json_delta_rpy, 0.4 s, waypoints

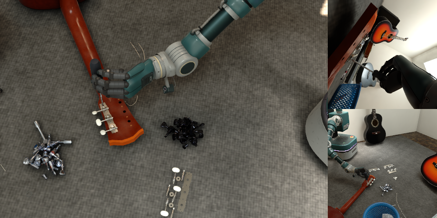R 582 -563 142, 69 -72 -8, 72 66 22, 17, tips 3 29 123, 21 60 125, 3 62 126, -14 64 123, -28 58 109. Camera 823 -87 1004, -34 -33 -88, -80 60 8

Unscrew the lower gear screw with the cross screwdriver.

{"arm": {"position": {"x": -3.0, "y": 1.8, "z": -9.8}, "rotation": {"roll": 0.7, "pitch": -0.3, "yaw": 7.4}, "grip": 0.03, "thumb": {"thumb_x": 15.4, "thumb_y": 41.8, "thumb_z": -19.1}, "index": {"index_x": -0.2, "index_y": -20.2, "index_z": -8.8}, "middle": {"middle_x": 1.4, "middle_y": -14.1, "middle_z": -6.3}, "ring": {"ring_x": 1.2, "ring_y": -9.0, "ring_z": -3.1}, "little": {"little_x": 0.8, "little_y": -1.3, "little_z": -0.3}}}
